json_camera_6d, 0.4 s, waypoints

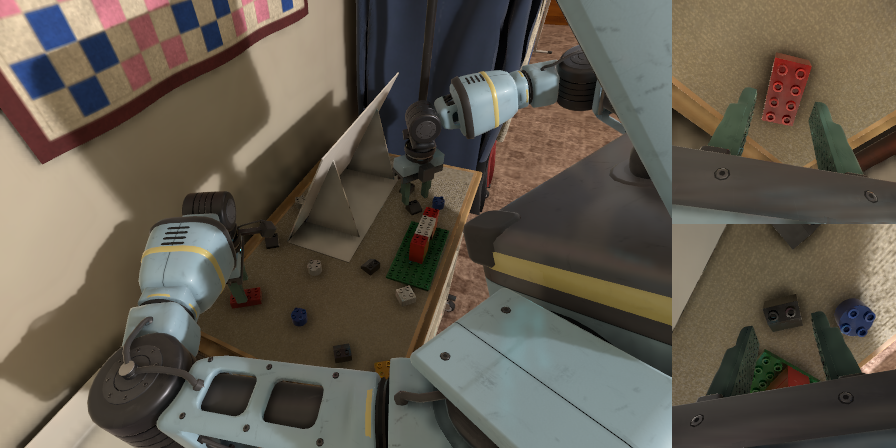R 202 -72 937, 7 72 69, 91 -33 25, 46. L -196 130 763, 8 72 69, 15 68 -72, 46. Base. Camera 668, -7 -72 -69
{"right": {"position": [0.202, -0.072, 0.937], "rotation": [-0.403, -0.616, 0.677, 0.913, -0.326, 0.246], "gripper": 0.046}, "left": {"position": [-0.196, 0.130, 0.763], "rotation": [0.986, -0.158, 0.056, 0.149, 0.675, -0.722], "gripper": 0.046}, "base": [0.000, 0.000, 0.000]}

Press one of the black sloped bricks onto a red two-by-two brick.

{"right": {"position": [0.204, -0.050, 0.958], "rotation": [-0.410, -0.609, 0.679, 0.910, -0.327, 0.256], "gripper": 0.046}, "left": {"position": [-0.194, 0.151, 0.784], "rotation": [0.988, -0.146, 0.055, 0.141, 0.680, -0.719], "gripper": 0.046}, "base": [0.000, 0.000, 0.000]}
